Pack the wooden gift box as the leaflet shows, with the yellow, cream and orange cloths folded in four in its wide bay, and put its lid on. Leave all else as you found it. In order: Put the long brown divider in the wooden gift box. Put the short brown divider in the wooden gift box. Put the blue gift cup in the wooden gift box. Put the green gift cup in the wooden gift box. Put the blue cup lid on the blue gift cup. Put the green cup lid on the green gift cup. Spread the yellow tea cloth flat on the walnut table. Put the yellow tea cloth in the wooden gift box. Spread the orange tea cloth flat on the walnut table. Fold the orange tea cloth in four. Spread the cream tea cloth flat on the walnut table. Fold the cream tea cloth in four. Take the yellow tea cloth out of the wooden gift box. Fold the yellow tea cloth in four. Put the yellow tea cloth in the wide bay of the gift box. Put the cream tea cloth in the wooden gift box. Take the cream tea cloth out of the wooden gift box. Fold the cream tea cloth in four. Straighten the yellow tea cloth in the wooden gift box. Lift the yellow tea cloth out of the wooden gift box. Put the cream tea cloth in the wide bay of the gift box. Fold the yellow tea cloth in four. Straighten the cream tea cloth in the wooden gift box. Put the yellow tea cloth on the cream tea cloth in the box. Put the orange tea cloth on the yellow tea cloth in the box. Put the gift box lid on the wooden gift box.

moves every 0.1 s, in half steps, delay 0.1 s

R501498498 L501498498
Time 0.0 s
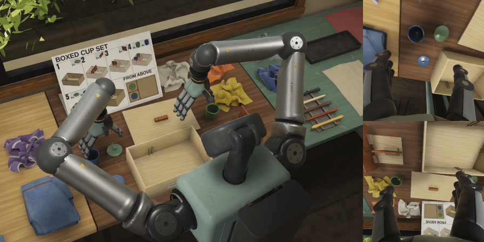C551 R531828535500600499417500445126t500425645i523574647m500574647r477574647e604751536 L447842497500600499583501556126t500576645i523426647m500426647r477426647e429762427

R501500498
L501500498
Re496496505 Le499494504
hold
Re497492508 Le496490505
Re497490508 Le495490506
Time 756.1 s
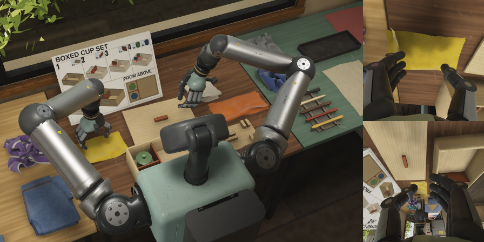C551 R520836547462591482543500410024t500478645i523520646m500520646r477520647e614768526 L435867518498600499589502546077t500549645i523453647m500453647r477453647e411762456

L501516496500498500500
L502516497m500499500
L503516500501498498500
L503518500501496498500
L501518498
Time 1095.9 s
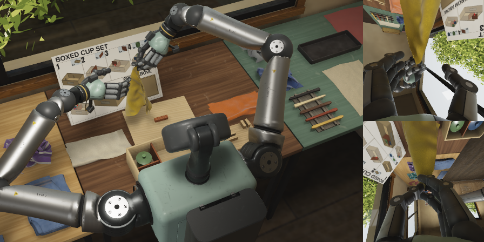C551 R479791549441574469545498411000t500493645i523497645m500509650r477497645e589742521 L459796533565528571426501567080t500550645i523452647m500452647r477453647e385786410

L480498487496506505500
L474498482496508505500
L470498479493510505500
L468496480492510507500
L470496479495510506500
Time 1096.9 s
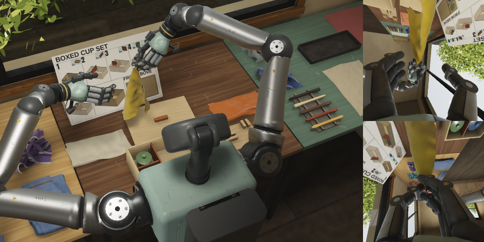C551 R479791549441574469545498411000t500493645i523497645m500509650r477497645e589742521 L447796526570537561434501576080t500550645i523452647m500452647r477453647e385783405

hold
hold
hold
L504498501
hold
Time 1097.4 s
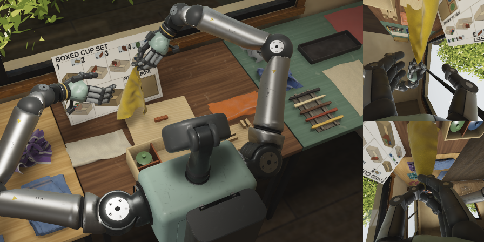C551 R479791549441574469545498411000t500493645i523497645m500509650r477497645e589742521 L447796526570537561434501576080t500550645i523452647m500452647r477453647e385783405

hold
hold
hold
hold
hold
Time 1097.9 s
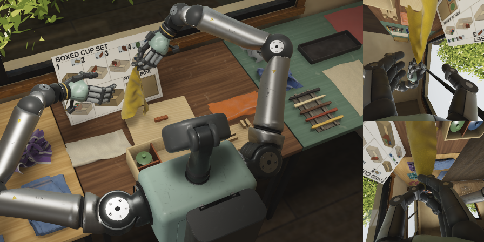C551 R479791549441574469545498411000t500493645i523497645m500509650r477497645e589742521 L448796527570537561434501576080t500550645i523452647m500452647r477453647e385783406

hold
hold
hold
hold
hold
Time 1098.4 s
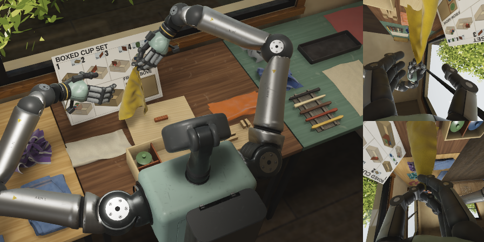C551 R479791549441574469545498411000t500493645i523497645m500509650r477497645e589742521 L448796527570537561434501576080t500550645i523452647m500452647r477453647e385783406

hold
hold
hold
hold
hold
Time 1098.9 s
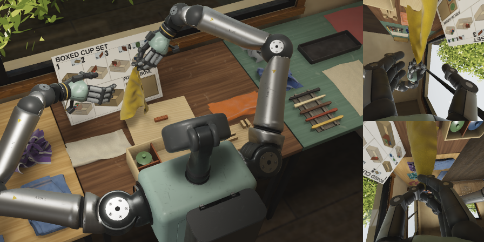C551 R479791549441574469545498411000t500493645i523497645m500509650r477497645e589742521 L448796527570537561434501576080t500550645i523452647m500452647r477453647e385783406

hold
hold
hold
hold
hold
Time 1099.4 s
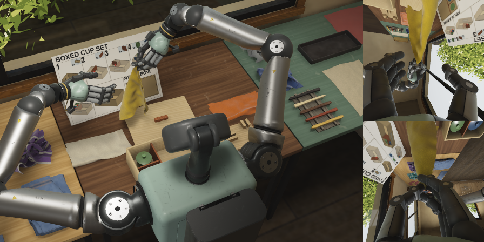C551 R479791549441574469545498411000t500493645i523497645m500509650r477497645e589742521 L448796527570537561434501576080t500550645i523452647m500452647r477453647e385783406

hold
hold
hold
hold
hold
hold
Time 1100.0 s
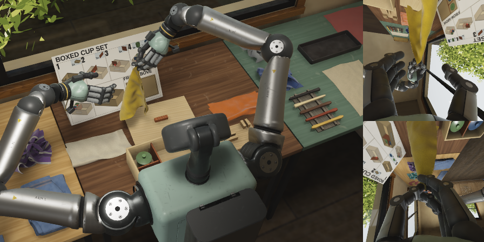C551 R479791549441574469545498411000t500493645i523497645m500509650r477497645e589742521 L448796527570537561434501576080t500550645i523452647m500452647r477453647e385783406

R507498501 L502502497499504504500
R512498501 L500506497498508506500
R518498504 L497510498497510508500
R521498506 L498514496497514510500
R527498508 L497518498496518515500
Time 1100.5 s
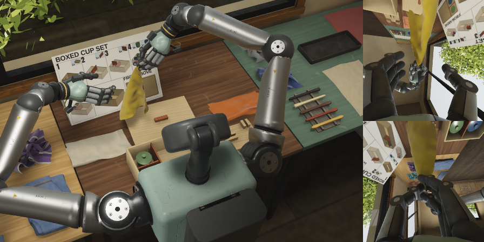C551 R481791550441574469545498411000t500493645i523497645m500509650r477497645e591742521 L447798526572541555439499580080t500550645i523452647m500452647r477453647e386781409

R530498511 L495520496496522518500
R530498511 L495522496496524518500
R531498509 L495522496495524516500
R531498509 L495524496494524518500
R533498510 L495522496495524519500
